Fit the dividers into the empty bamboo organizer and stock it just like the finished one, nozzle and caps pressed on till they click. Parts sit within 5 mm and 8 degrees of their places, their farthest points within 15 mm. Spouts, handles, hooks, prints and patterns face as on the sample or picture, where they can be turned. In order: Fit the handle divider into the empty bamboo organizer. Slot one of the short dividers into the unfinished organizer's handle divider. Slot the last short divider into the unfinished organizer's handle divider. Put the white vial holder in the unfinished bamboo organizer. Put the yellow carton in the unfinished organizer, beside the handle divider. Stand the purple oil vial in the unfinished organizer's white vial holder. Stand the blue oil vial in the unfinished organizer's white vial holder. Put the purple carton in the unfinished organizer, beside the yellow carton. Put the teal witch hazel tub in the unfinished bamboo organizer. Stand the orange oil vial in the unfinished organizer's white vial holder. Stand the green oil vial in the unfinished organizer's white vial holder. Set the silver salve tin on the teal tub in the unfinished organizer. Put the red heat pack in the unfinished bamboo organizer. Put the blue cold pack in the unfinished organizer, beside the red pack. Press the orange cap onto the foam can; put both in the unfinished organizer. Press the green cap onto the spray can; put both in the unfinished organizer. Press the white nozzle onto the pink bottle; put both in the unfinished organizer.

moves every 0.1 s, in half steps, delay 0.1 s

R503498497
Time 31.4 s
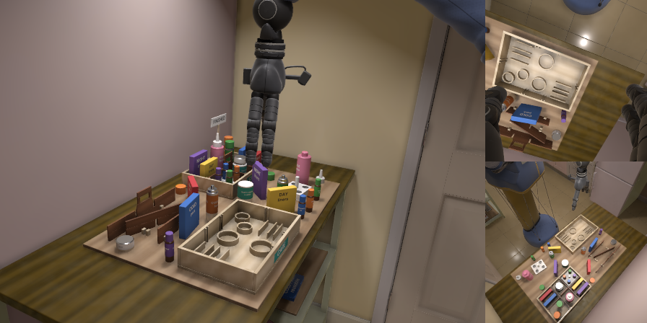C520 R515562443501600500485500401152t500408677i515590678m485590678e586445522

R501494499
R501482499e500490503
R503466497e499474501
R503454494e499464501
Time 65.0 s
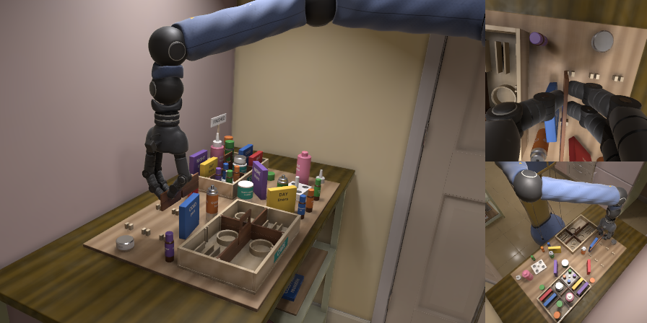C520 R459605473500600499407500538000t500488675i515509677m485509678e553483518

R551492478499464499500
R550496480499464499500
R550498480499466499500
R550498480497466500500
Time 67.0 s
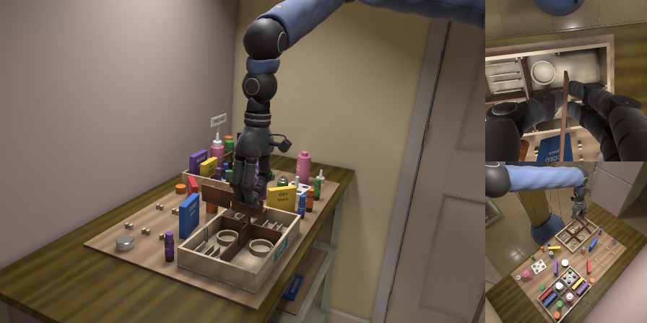C520 R515600452500600493446494416000t500488675i515509677m485509678e574469536

R523560489500484500500
R511560495
R503540497
R500518497
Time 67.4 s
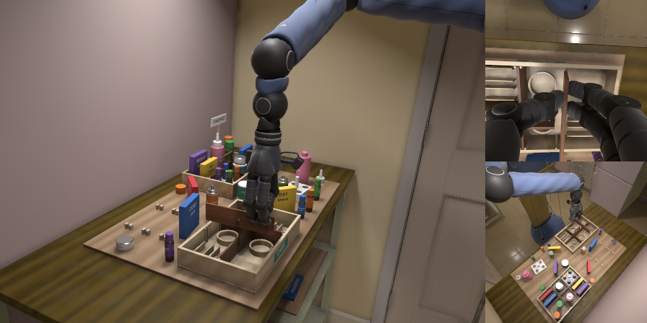C520 R519612450501600492455493411000t500488675i515509677m485509678e572477536

hold
hold
hold
R503498500
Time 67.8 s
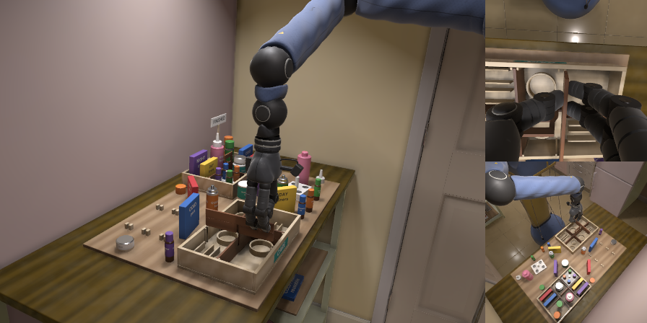C520 R519613450500600492455493411000t500488675i515509677m485509678e572478536

R504500501503498500500e500494500
R504502501504498501500
R503504500
R501502499503500500500
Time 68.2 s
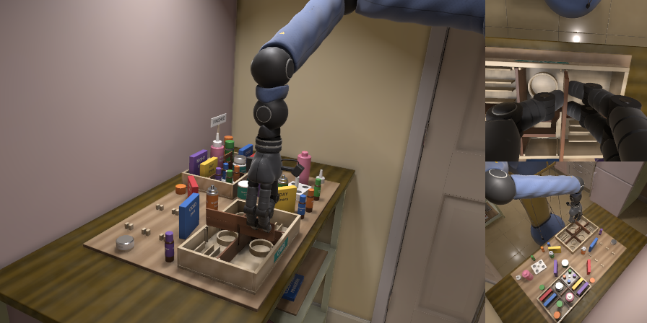C520 R519614451500600494455494411000t500488675i515509677m485509678e571477536

hold
hold
hold
R501502499
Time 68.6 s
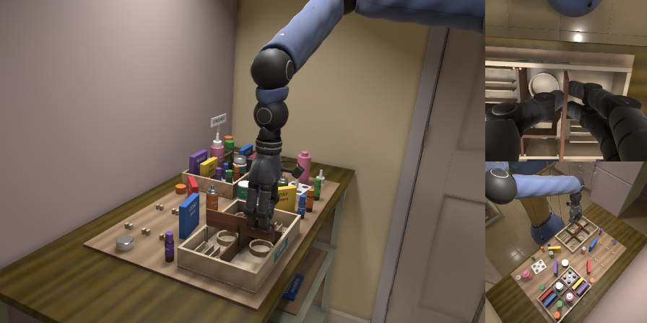C520 R519614451500600495455495411000t500488675i515509677m485509678e571477535

R500504497
R500504497
R501504496
R503506497
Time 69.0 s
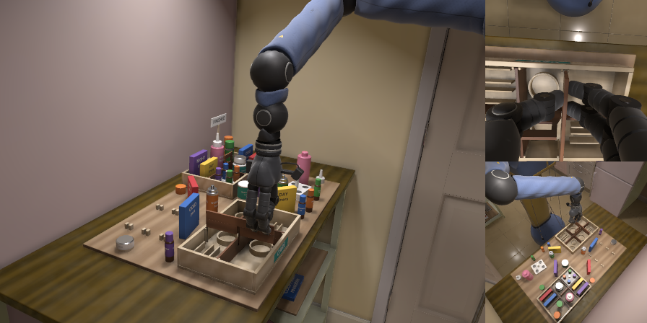C520 R519616451500600495455495411000t500488675i515509677m485509678e571478535

R501504499
R499502499
R499502499
R500504497
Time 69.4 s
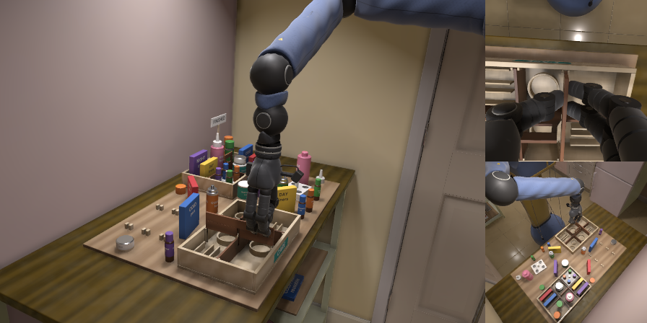C520 R519617451500600495455495411000t500488675i515509677m485509678e570479535

R501506499
R503508497
R506508494
hold
